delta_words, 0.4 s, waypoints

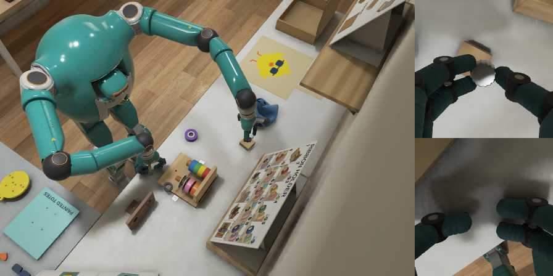R -210 1292 609, 0 100 0, -96 0 -29, 20, tips 0 -19 130, 12 19 130, -12 18 130. L 205 1187 719, 20 98 -6, -33 1 -94, 15, tips 0 18 145, 12 -15 145, -12 -14 145. Base. Camera 1298, 2 86 51, 100 -2 0

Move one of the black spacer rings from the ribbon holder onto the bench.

R down 6 tipaway 0 close 1t500500499m500500500 L right 0 close 15t500487495i500510496m500509497 B500500500
